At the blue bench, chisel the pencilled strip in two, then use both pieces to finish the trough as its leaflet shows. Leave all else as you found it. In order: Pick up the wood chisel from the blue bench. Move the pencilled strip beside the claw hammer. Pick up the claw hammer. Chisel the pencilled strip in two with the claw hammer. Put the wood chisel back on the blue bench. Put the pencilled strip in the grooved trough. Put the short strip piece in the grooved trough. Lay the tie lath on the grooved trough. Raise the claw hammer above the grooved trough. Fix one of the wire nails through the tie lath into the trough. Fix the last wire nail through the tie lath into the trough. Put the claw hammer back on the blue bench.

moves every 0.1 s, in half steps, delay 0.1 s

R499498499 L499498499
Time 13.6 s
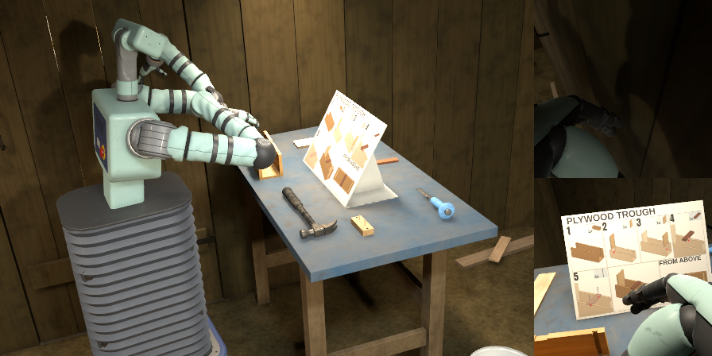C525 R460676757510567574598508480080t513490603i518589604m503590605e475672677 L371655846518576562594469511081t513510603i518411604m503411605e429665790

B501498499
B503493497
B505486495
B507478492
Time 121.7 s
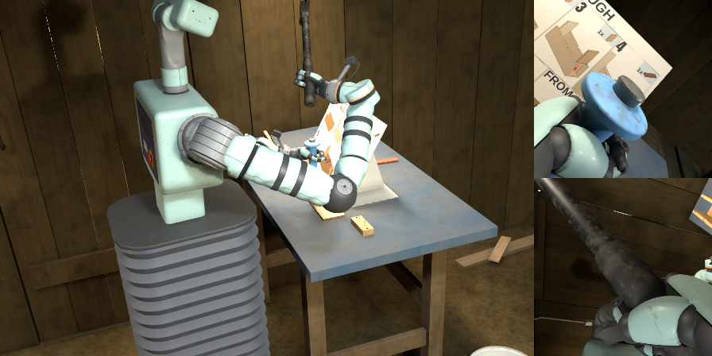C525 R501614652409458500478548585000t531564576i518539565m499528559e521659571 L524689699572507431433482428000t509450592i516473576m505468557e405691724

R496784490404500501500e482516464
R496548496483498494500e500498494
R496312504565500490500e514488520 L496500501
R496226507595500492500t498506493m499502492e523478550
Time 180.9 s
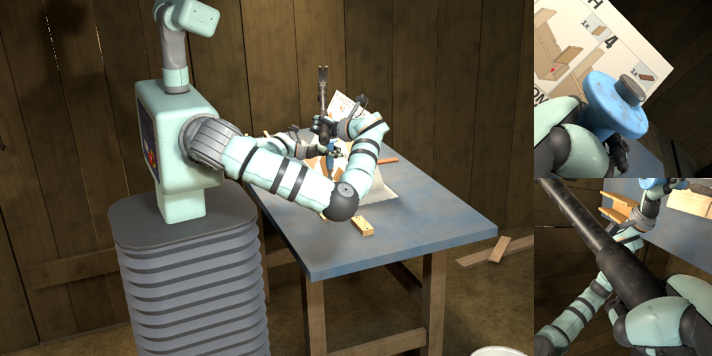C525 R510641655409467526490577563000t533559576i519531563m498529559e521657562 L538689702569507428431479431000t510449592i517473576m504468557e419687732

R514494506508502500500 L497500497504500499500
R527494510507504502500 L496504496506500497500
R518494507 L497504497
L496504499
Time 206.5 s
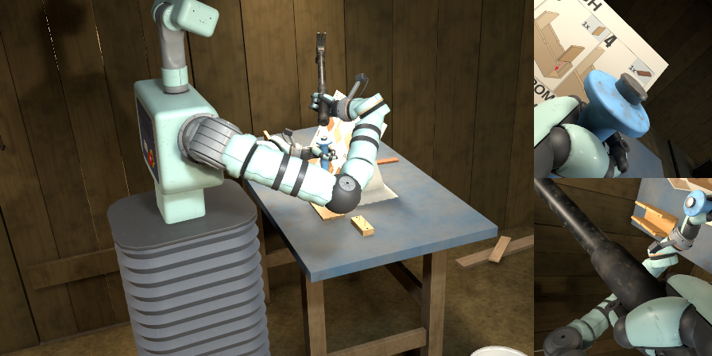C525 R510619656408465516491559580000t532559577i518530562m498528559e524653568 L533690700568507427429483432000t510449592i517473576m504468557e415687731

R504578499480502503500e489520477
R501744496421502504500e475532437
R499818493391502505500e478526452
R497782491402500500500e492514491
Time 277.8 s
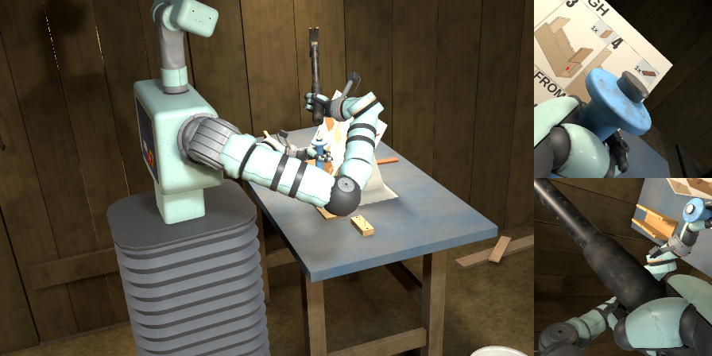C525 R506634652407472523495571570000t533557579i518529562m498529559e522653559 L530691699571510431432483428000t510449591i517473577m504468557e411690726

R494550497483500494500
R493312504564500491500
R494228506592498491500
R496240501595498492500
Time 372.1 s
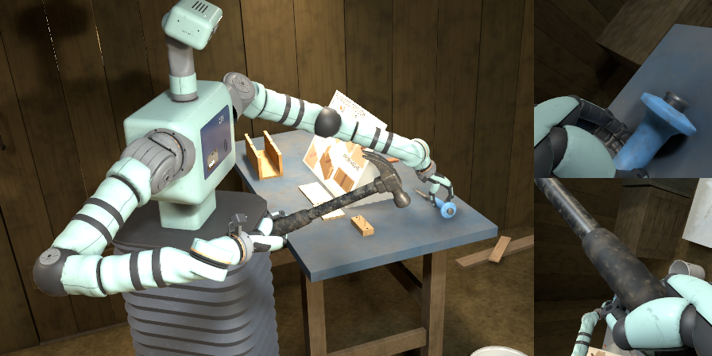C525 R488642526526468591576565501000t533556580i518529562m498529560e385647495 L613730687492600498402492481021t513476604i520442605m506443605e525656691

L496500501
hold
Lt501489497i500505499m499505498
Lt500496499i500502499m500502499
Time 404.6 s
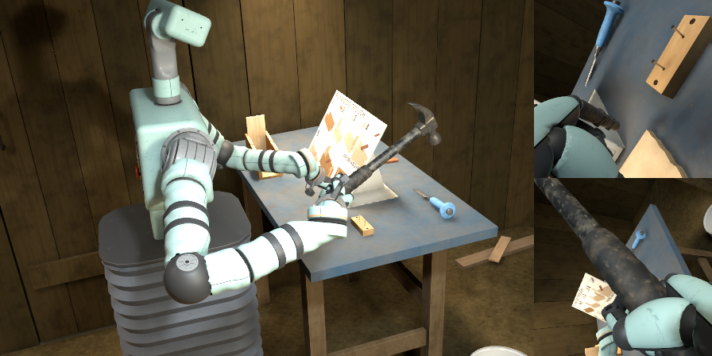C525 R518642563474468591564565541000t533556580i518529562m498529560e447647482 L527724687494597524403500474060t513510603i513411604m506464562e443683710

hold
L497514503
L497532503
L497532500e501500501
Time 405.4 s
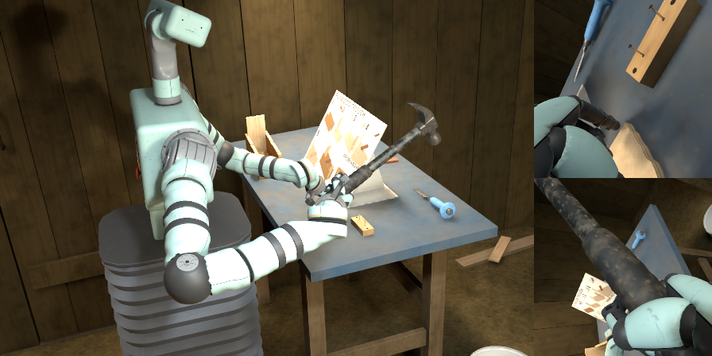C525 R518642563474468591564565541000t533556580i518529562m498529560e447647482 L527733688494597524403500474060t513510603i513411604m506464562e443684709

L499500501
L499498501
hold
Lt500498501i500503501
Lt500492501i500508501
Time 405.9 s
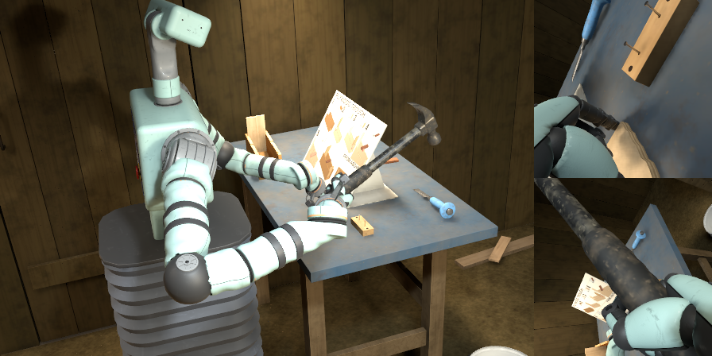C525 R518642563474468591564565541000t533556580i518529562m498529560e447647482 L527734688494597524403500474060t513510603i513411604m506464562e443684709

Lt500488501i500511501
Lt500489501i500506501
Lt500495501i500503500
Lt500500501i500508501
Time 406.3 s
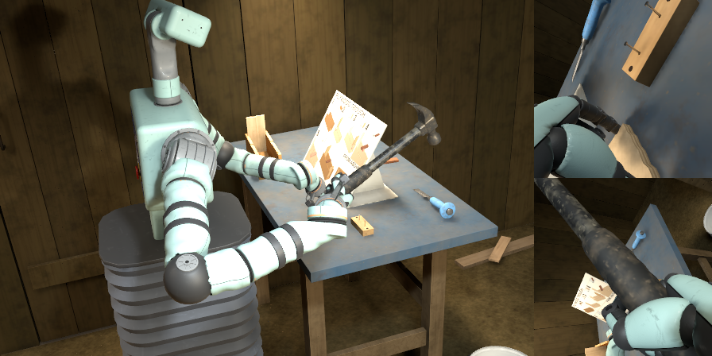C525 R518642563474468591564565541000t533556580i518529562m498529560e447647482 L527734688494597524403500474048t513502606i513418605m506464562e443684709

Lt500495501i500515501m500500498
Lt501488502i501517501m500500497
Lt501485502
Lt500484502m500500497
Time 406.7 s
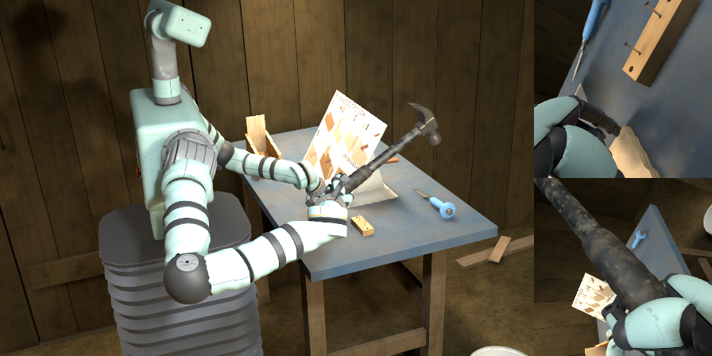C525 R518642563474468591564565541000t533556580i518529562m498529560e447647482 L527734688494597524403500474048t513504605i512422605m506464560e443684709

Li501515501m500500497
Lt500486502
Li501516500m500500497
hold
hold
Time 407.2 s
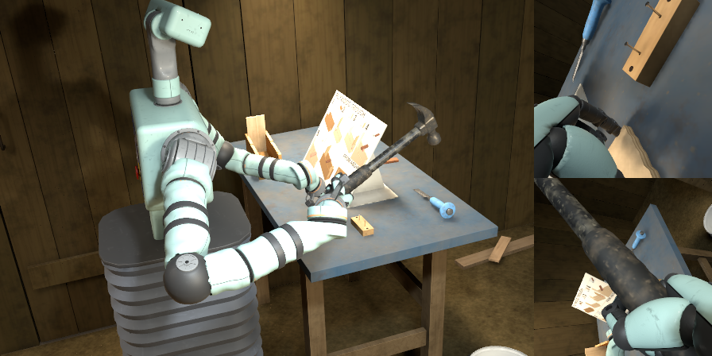C525 R518642563474468591564565541000t533556580i518529562m498529560e447647482 L527734688494597524403500474048t513503605i512422606m506464556e443684709

L493476504504500501500m500499498
L489452508507500502500
L488444514510500502500
L491446520511500503500
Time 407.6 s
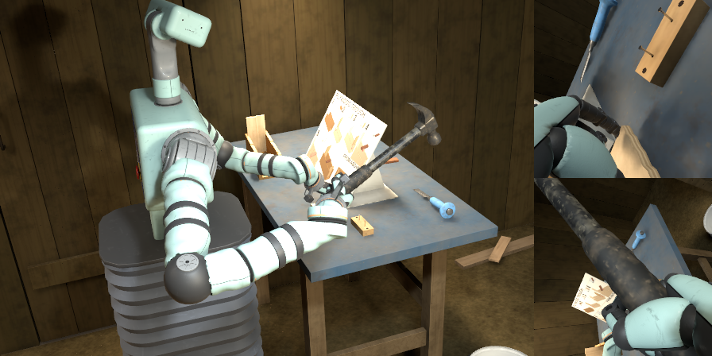C525 R518642563474468591564565541000t533556580i518529562m498529560e447647482 L526727689494596527403501474048t513504605i513423605m506463553e442684710

L491450528511500503500
L491454534511500503500e501486518
L488462539511500503500e500484523
L488466545510500502500e494484523
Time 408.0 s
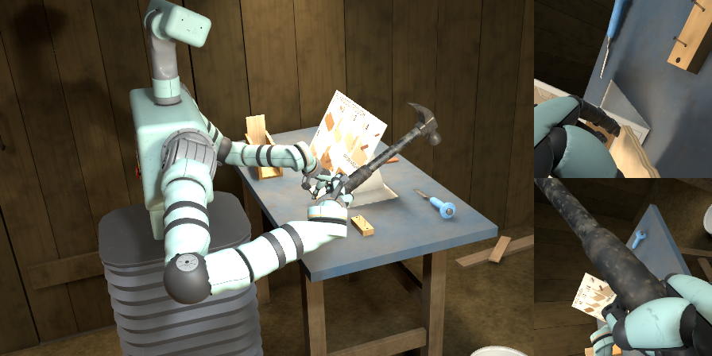C525 R518642563474468591564565541000t533556580i518529562m498529560e447647482 L525717695492593535403501475049t513504605i513423605m506463553e442682713

L488472548510500502500e491484522
L487478549511500503500e490484524
L485484548511500503500e490484524
L487486546510498502500
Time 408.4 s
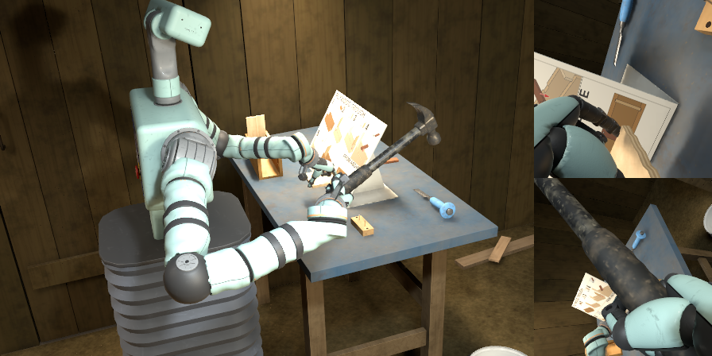C525 R518642563474468591564565541000t533556580i518529562m498529560e447647482 L522712706490590543403501475049t513504605i513423605m506463553e440678718

L491480531
L494474511501500501500
L496480504
hold
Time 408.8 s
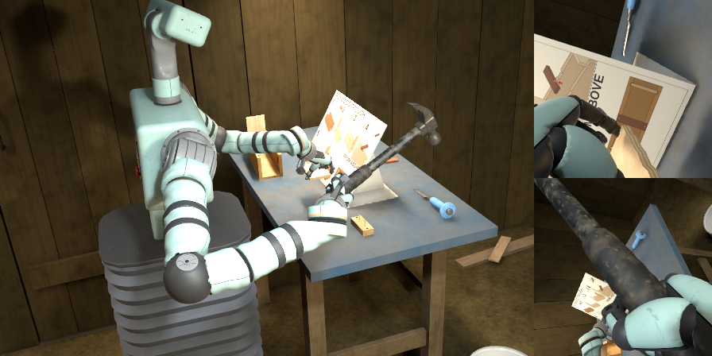C525 R518642563474468591564565541000t533556580i518529562m498529560e447647482 L521708711489588546403501475049t513504605i513423605m506463553e438676721

hold
hold
L497496503486500497500
L496496504470500492500
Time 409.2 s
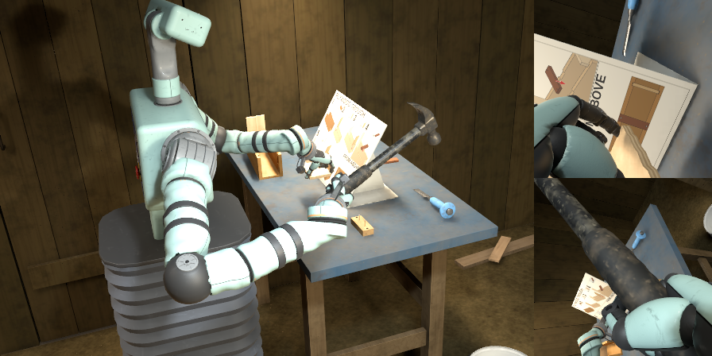C525 R518642563474468591564565541000t533556580i518529562m498529560e447647482 L521708711489589544403501475049t513504605i513423605m506463553e438676721

L496496504465500490500
L496494504463500491500
L496496504463500491500
L496496507465500490500
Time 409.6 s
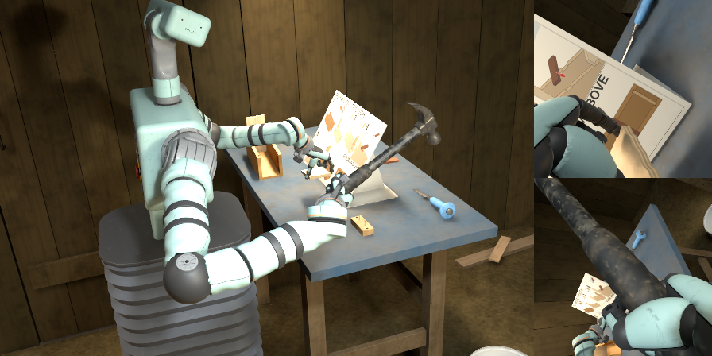C525 R518642563474468591564565541000t533556580i518529562m498529560e447647482 L521708711495598519403500474049t513504605i513423605m506463553e433674725

L494496506465500490500
L496496504465500492500
L496498504465500492500
L497498506465500490500
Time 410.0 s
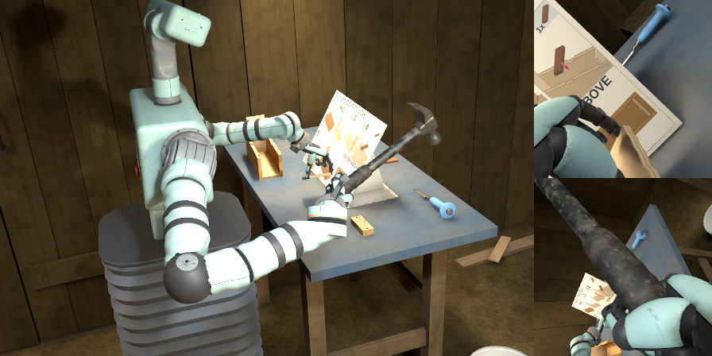C525 R518642563474468591564565541000t533556580i518529562m498529560e447647482 L521708711501600492403499475049t513504605i513423605m506463553e427672728

L497498506465500490500
L496498504463500491500
L496498504463500491500
L494500506466500491500
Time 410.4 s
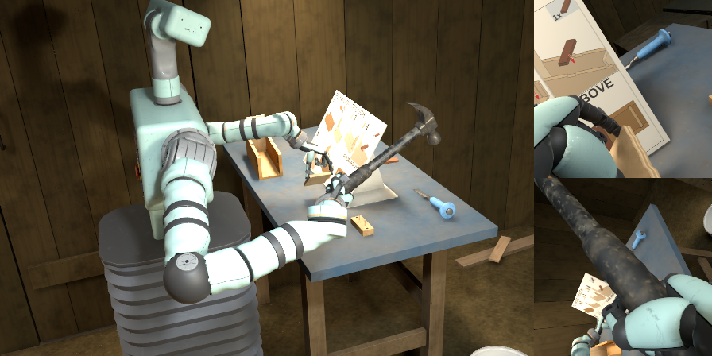C525 R518642563474468591564565541000t533556580i518529562m498529560e447647482 L521707711507594465403498475049t513504605i513423605m506463553e422672729

L496500504466500491500
L496500504463500491500
L496500504463500491500
L497500503466500491500
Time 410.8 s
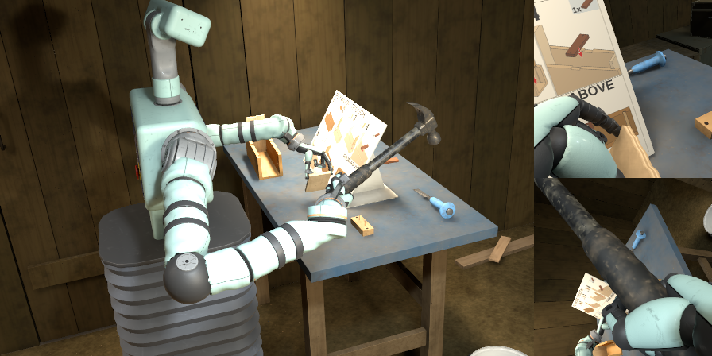C525 R518642563474468591564565541000t533556580i518529562m498529560e447647482 L521708711513580442403498476049t513504605i513423605m506463553e419673728

L497502503466500491500
L497502503463500491500
L496500504463500491500
L496502501466500491500
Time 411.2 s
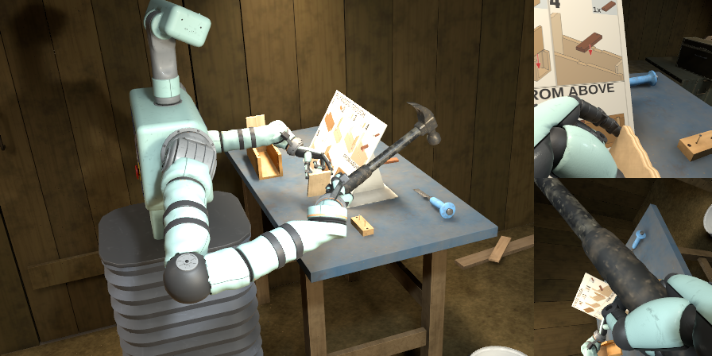C525 R518642563474468591564565541000t533556580i518529562m498529560e447647482 L521708711517561422403498477049t513504605i513423605m506463553e419677725

L497502500469500491500
L497504500473500493500
L496512499485500496500
L497518500
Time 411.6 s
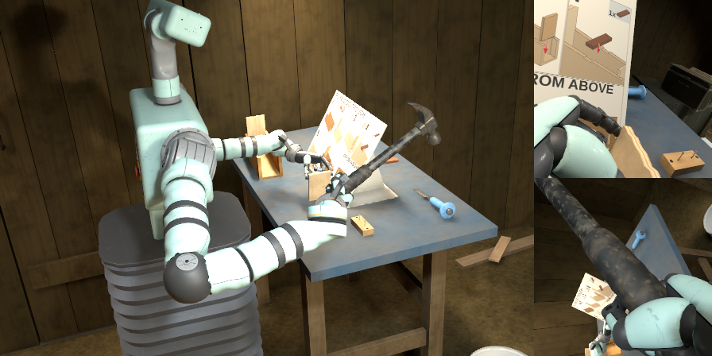C525 R518642563474468591564565541000t533556580i518529562m498529560e447647482 L521709711520541411403498477049t513504605i513423605m506463553e421681720

L497518500
L497516500503500503500
L497508500515500504500
L497496500528500506500
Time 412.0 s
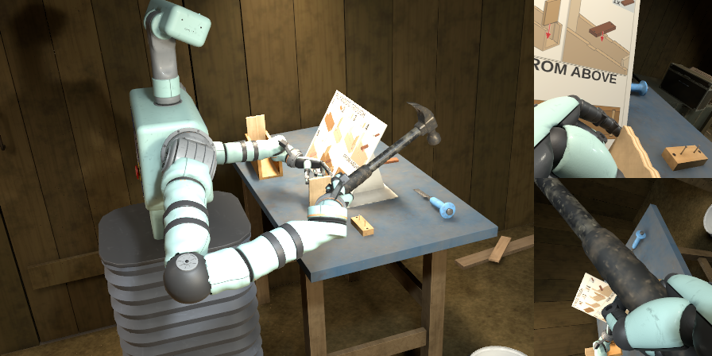C525 R518642563474468591564565541000t533556580i518529562m498529560e447647482 L521713710520543412403497477049t513504605i513423605m506463553e422683718

L497492497535500508500
L497492497537500509500
L497492497535500508500
L499492496535500508500
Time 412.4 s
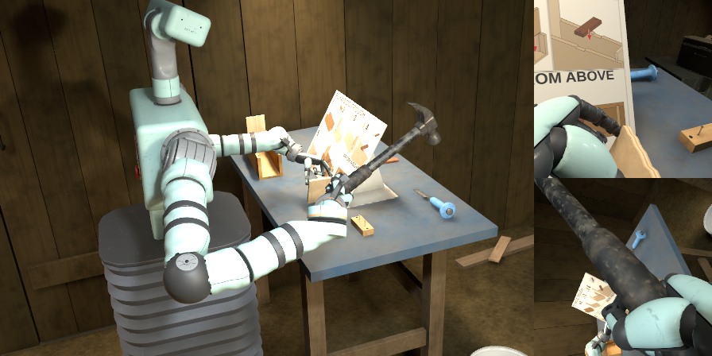C525 R518642563474468591564565541000t533556580i518529562m498529560e447647482 L521713710516565426403498476049t513504605i513423605m506463553e419679723

L499492496535500508500
L499492496535500508500
L499492496535500508500
L499494496535500508500
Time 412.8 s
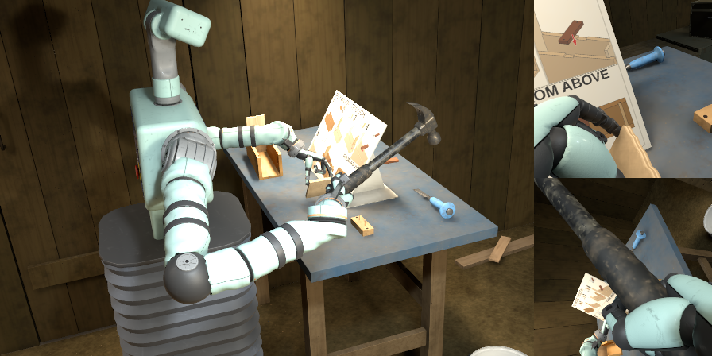C525 R518642563474468591564565541000t533556580i518529562m498529560e447647482 L521713710512584447403499476049t513504605i513423605m506463553e419674727

L499494496535502508500
L499494496535502508500
L499494496535500508500
L500494494535500508500
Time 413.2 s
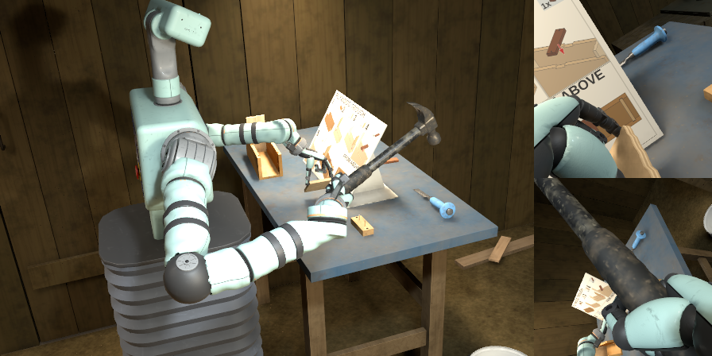C525 R518642563474468591564565541000t533556580i518529562m498529560e447647482 L521713710507595471403500476049t513504605i513423605m506463553e421672729

L499496493535500508500
L499496493535500508500
L499496496535500510500
L499496496535500510500
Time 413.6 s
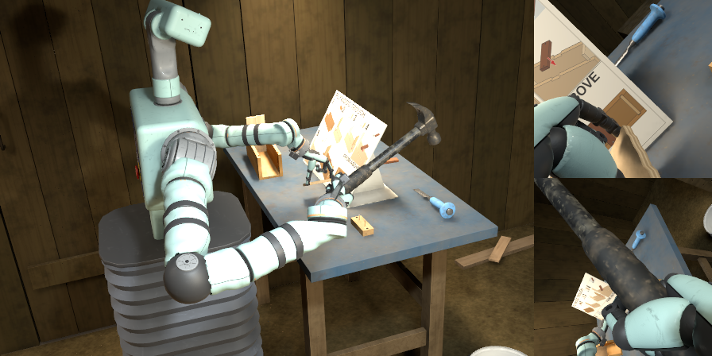C525 R518642563474468591564565541000t533556580i518529562m498529560e447647482 L521712709501600498403501476049t513504605i513423605m506463553e426673728

L497498494535500508500
L500494494534500506500
L500482497521500505500
L497470500
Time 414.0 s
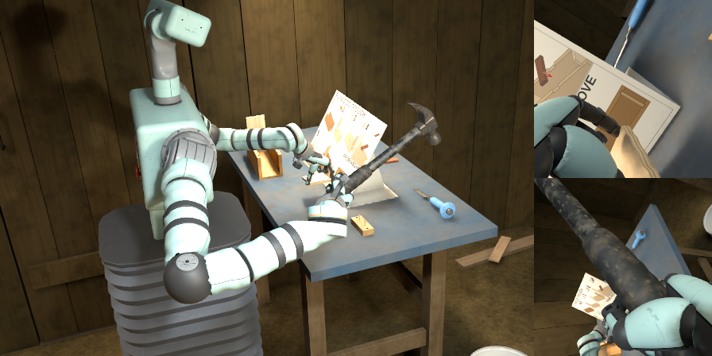C525 R518642563474468591564565541000t533556580i518529562m498529560e447647482 L521712709496597523403501476049t513504605i513423605m506463553e432675725

L496464501
L496464501
L497478500
hold
